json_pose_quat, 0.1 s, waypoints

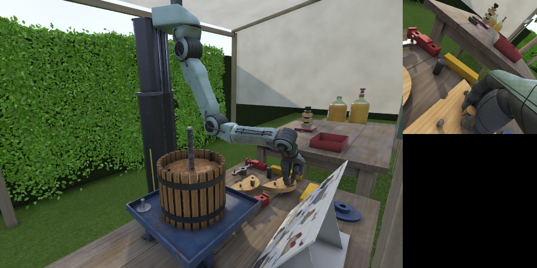R 579 -142 70, 0 0 -100, 50 86 0, 11, tips 20 38 148, 31 67 150, 8 69 149, -13 50 69. Base. Camera 412 -1020 519, -25 93 -26, 97 25 -3
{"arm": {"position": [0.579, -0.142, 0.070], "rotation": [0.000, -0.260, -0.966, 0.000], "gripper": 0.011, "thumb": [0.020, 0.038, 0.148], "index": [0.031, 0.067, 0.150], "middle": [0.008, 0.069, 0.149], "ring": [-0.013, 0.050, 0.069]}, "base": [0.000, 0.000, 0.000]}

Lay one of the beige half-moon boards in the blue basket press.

{"arm": {"position": [0.579, -0.142, 0.087], "rotation": [0.000, -0.264, -0.964, -0.002], "gripper": 0.000, "thumb": [0.022, 0.067, 0.137], "index": [0.028, 0.053, 0.143], "middle": [0.007, 0.054, 0.142], "ring": [-0.013, 0.052, 0.067]}, "base": [-0.001, 0.000, 0.000]}
